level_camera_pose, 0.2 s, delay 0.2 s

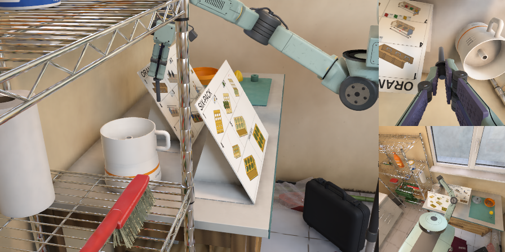R -101 319 1118, -27 96 3, -12 0 -99, 10. Base. Camera 602, -1 40 91, 100 3 0
R475580529473596503488500401010 B500500500

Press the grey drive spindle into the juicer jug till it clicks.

R462582508472596501498500400000
